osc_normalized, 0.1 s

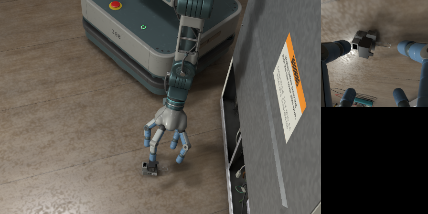R 441 -405 107, 24 -45 -86, 97 19 18, 106, tips 0 -63 158, 62 0 157, 0 62 157, -62 0 157. Camera 945 -1033 1376, -40 46 -79, 70 72 7

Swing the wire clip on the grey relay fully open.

[-0.038, 0.034, 0.084, 0.024, -0.086, 0.000, -0.94, 0.000, -0.059, 0.001, 0.061, 0.000, 0.001, 0.000, 0.059, 0.001, -0.059, 0.000, 0.001]
